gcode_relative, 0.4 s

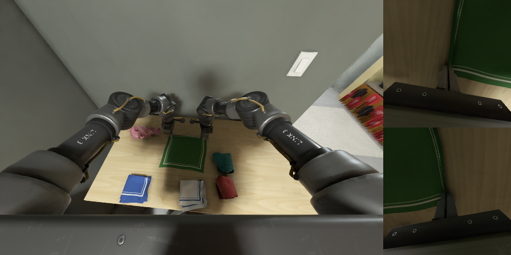R 591 -82 793, -1 0 -100, 99 -13 -1, 2. L 618 138 793, -1 1 -100, -99 12 1, 2. Base. Head 0 52. Camera 125 0 1502, 61 0 -79, 0 -100 0

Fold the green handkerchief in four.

T1 G91 G1 X-18.5 Y3.1 Z26.0 A0.0 B-0.7 C0.0 S5.9
T2 G91 G1 X-19.2 Y3.0 Z25.5 A-0.4 B-0.8 C0.0 S0.0
